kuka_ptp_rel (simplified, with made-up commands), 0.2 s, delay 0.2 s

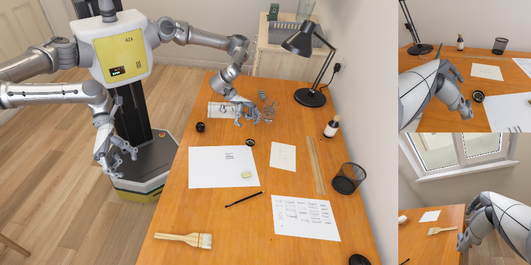R joints 87 68 -77 119 -137 80 -30, 666 -201 214, 59 39 -70, 54 -84 -1, 34, tips 14 16 125, 16 86 127, 7 47 80, -11 43 71. L joints 36 68 -36 119 -151 88 -50, 617 350 69, 53 -23 -82, -37 -93 2, 32, tips 14 -17 124, 16 -84 125, 7 -47 80, -11 -43 71. Torso joints 603. Camera 1162 -257 801, -60 38 -70, 54 84 -1

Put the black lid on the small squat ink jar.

R: PTP_REL {A1 -0.03, A2 -0.03, A3 -0.01, A4 -0.11, A5 0.01, A6 -0.07, A7 -0.05}
L: PTP_REL {A1 0.67, A2 -2.75, A3 -1.55, A4 -3.09, A5 -2.18, A6 -0.97, A7 -0.53}
